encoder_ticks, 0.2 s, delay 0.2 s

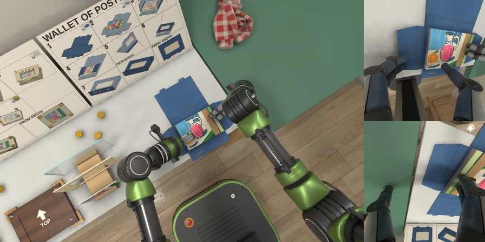R joints -5 0 92 -34 -73 -98, 525 -220 25, 17 13 -98, -38 92 6, 126, tips 0 -75 145, 12 76 146, -12 74 147. L joints -12 1 88 58 -77 94, 471 -3 47, 5 -33 -94, -1 -94 33, 73, tips 0 44 146, 12 -43 146, -12 -51 147. Torso joints 705. Base. Camera 386 35 944, 17 -9 -98, -50 -87 0
1986,2050,3093,1666,1220,938,126,0,-75,145,12,76,146,-12,74,147,1906,2064,3055,2713,1167,3119,73,0,44,146,12,-43,146,-12,-51,147,705,0,0,2048

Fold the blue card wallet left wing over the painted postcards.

1973,2046,3080,1635,1229,965,118,0,-76,145,12,60,151,-12,74,147,1885,2068,3076,2710,1172,3151,57,0,45,146,12,-43,146,-12,-29,145,705,0,0,2048
